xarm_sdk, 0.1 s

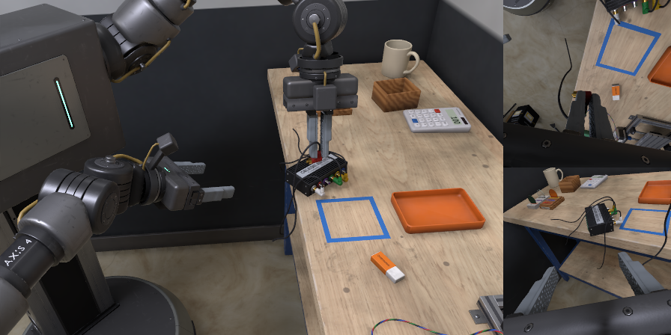R 353 210 96, 15 89 -43, 99 -17 0, 83. L 519 308 185, 19 -20 -96, 69 73 -1, 8. Camera 835 -200 602, -54 58 -61, 75 66 -3
right.set_servo_cartesian([353.0, 210.3, 96.4, -179.9, -64.7, 80.2])
right.set_gripper_position(645)
left.set_servo_cartesian([518.6, 307.9, 185.5, -179.2, 16.0, 137.0])
left.set_gripper_position(59)

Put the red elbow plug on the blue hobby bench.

right.set_servo_cartesian([352.9, 210.7, 96.5, -179.9, -64.7, 80.2])
left.set_servo_cartesian([522.0, 315.1, 138.3, -179.2, 16.1, 137.0])
left.set_gripper_position(2)
